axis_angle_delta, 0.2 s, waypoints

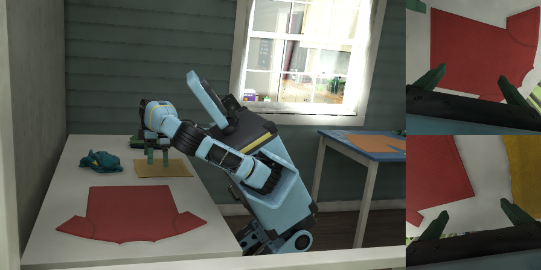R 369 -239 912, -6 21 -98, -14 -97 -20, 110. L 479 -32 1013, 0 0 -100, 0 100 0, 110. Base. Camera 665 1451 1514, -26 -93 -26, -97 25 8

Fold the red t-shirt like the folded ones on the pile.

right position: -0.1 3.5 0.0; rotation: -0.74 -0.39 0.55 9.0
left position: 0.0 0.0 0.1; rotation: -0.81 -0.59 -0.06 0.1
base: -0.1 0.0 0.0
